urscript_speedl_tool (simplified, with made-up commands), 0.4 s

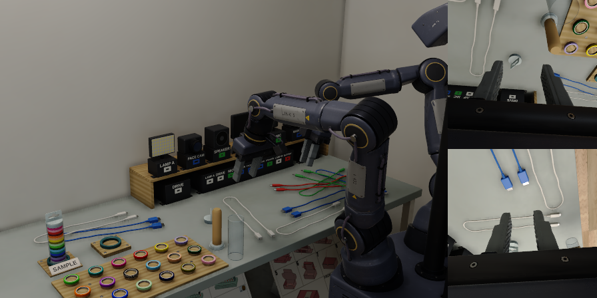R 260 608 1605, -24 96 -10, 37 0 -93, 27. L 60 572 1402, -20 95 26, -79 0 -61, 48. Base. Camera 1593, 0 34 94, 100 0 0

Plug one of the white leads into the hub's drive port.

right: speedl(in_tool([-0.174, 0.056, 0.100, -0.44, -0.26, -1.20]), a=5)
right: rq_move(192)
left: speedl(in_tool([0.043, -0.087, -0.072, 0.01, 0.03, 0.01]), a=5)
left: rq_move(144)
set_base([0.000, 0.000, 0.000])
